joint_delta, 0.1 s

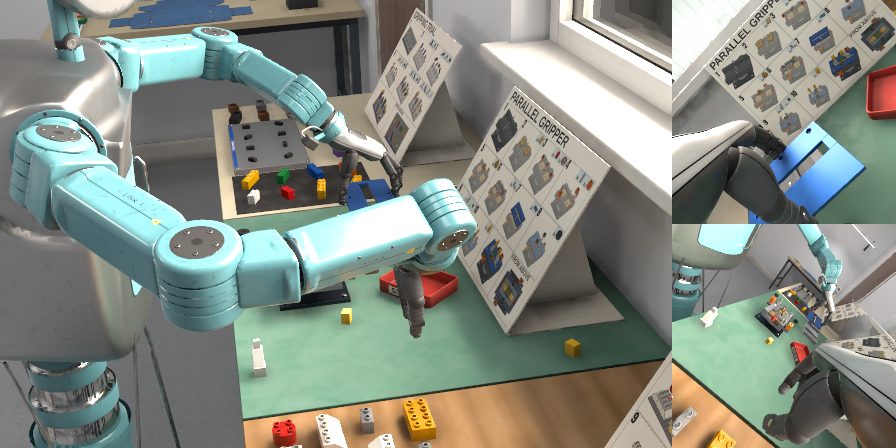R joints 83 58 -70 78 115 -81 -73, 524 -319 133, 0 0 -100, 2 100 0, 18, tips 15 24 124, 15 70 126, 6 43 74. L joints 90 49 -92 112 42 -68 73, 561 203 93, 3 1 -100, -100 1 -3, 84, tips 15 3 125, 23 -96 126, 7 -96 125. Torso joints 233. Base. Camera 305 -1354 773, 11 90 -42, 99 -15 -6

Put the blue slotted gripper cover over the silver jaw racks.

R500500500501500500500499t500500500i500500500m500500500 L517460500574497411573485t500475502i499513501m500514499 B500500500
